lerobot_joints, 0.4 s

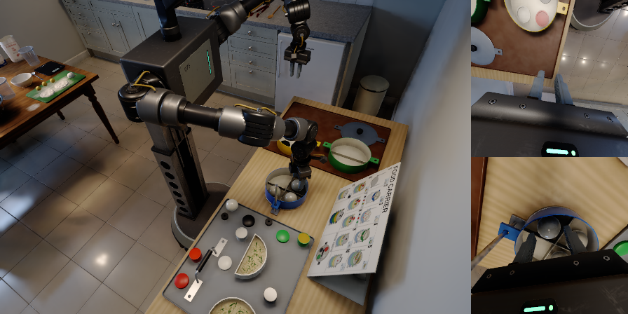R joints 87 -4 -125 65 -56 11 -52, 565 -40 73, 0 0 -100, 59 -81 0, 56. L joints 124 60 -123 128 -78 11 -125, 403 395 292, 0 0 -100, -99 15 0, 22. Torso joints 881. Base. Camera 669 -748 1013, -32 58 -75, 91 42 -7
{"right_j1.pos": 86.8, "right_j2.pos": -4.3, "right_j3.pos": -125.3, "right_j4.pos": 65.4, "right_j5.pos": -56.3, "right_j6.pos": 10.6, "right_j7.pos": -51.9, "right_grip.pos": 51, "left_j1.pos": 123.6, "left_j2.pos": 60.2, "left_j3.pos": -122.8, "left_j4.pos": 127.8, "left_j5.pos": -77.8, "left_j6.pos": 11.0, "left_j7.pos": -124.8, "left_grip.pos": 20, "t1.pos": 881.2, "forward.pos": 0.0, "left.pos": 0.0, "turn_left.pos": 0.0}

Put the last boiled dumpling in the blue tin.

{"right_j1.pos": 95.7, "right_j2.pos": 6.7, "right_j3.pos": -121.8, "right_j4.pos": 92.1, "right_j5.pos": -58.7, "right_j6.pos": 4.6, "right_j7.pos": -51.3, "right_grip.pos": 51, "left_j1.pos": 123.6, "left_j2.pos": 60.1, "left_j3.pos": -122.7, "left_j4.pos": 127.8, "left_j5.pos": -77.8, "left_j6.pos": 11.0, "left_j7.pos": -124.8, "left_grip.pos": 20, "t1.pos": 881.1, "forward.pos": 0.0, "left.pos": 0.0, "turn_left.pos": 0.0}
